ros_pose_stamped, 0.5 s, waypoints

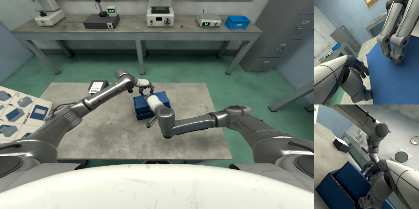R 499 42 113, 40 10 -91, 80 44 40, 58, tips 13 14 134, 25 89 136, 7 87 135, -11 44 64. L 630 74 70, 2 -9 -100, -42 91 -9, 42, tips 14 -21 134, 25 -79 136, 7 -80 135, -11 -43 71. Base. Head 0 56. Camera 126 1 677, 56 0 -83, 0 -100 0
right_pose: {position: {x: 0.4987, y: 0.0424, z: 0.1125}, orientation: {x: 0.506, y: 0.836, z: 0.150, w: 0.151}}
right_gripper: {position: 0.0581}
right_thumb: {thumb_x: 0.0126, thumb_y: 0.0140, thumb_z: 0.1340}
right_index: {index_x: 0.0253, index_y: 0.0895, index_z: 0.1356}
right_middle: {middle_x: 0.0066, middle_y: 0.0871, middle_z: 0.1354}
right_ring: {ring_x: -0.0107, ring_y: 0.0445, ring_z: 0.0642}
left_pose: {position: {x: 0.6300, y: 0.0740, z: 0.0704}, orientation: {x: 0.213, y: -0.976, z: 0.044, w: 0.000}}
left_gripper: {position: 0.0419}
left_thumb: {thumb_x: 0.0138, thumb_y: -0.0214, thumb_z: 0.1340}
left_index: {index_x: 0.0255, index_y: -0.0794, index_z: 0.1357}
left_middle: {middle_x: 0.0065, middle_y: -0.0797, middle_z: 0.1353}
left_ring: {ring_x: -0.0106, ring_y: -0.0434, ring_z: 0.0713}
base: {forward: 0.0000, left: 0.0000, turn_left: 0.000}
head: {pan: 0.001, tilt: 0.978}

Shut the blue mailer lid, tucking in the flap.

right_pose: {position: {x: 0.4988, y: 0.0416, z: 0.1143}, orientation: {x: 0.505, y: 0.854, z: 0.088, w: 0.089}}
right_gripper: {position: 0.0536}
right_thumb: {thumb_x: 0.0118, thumb_y: 0.0187, thumb_z: 0.1336}
right_index: {index_x: 0.0255, index_y: 0.0865, index_z: 0.1355}
right_middle: {middle_x: 0.0066, middle_y: 0.0855, middle_z: 0.1352}
right_ring: {ring_x: -0.0107, ring_y: 0.0445, ring_z: 0.0667}
left_pose: {position: {x: 0.6300, y: 0.0739, z: 0.0702}, orientation: {x: 0.213, y: -0.976, z: 0.044, w: 0.000}}
left_gripper: {position: 0.0410}
left_thumb: {thumb_x: 0.0139, thumb_y: -0.0220, thumb_z: 0.1340}
left_index: {index_x: 0.0255, index_y: -0.0794, index_z: 0.1358}
left_ring: {ring_x: -0.0106, ring_y: -0.0437, ring_z: 0.0706}
base: {forward: 0.0000, left: -0.0001, turn_left: 0.000}
